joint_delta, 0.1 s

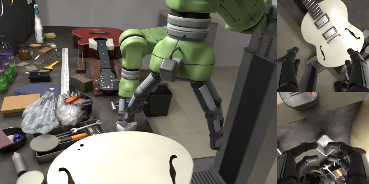R joints -36 43 -4 52 147 106 106, 544 135 54, 4 3 -100, 25 97 4, 22, tips 18 -19 130, 18 19 130, -18 19 131, -18 -19 130. L joints 32 24 60 29 120 148 -130, 537 486 267, 0 0 -100, 79 -61 0, 126, tips 18 74 147, 18 -74 147, -18 -74 147, -18 74 147. Torso joints 765. Camera 684 794 486, -23 -87 -44, -97 22 6

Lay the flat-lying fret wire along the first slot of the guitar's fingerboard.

R520435555597435626420497t500502500i500498499m500498499r500502500 L500499501500500500500500
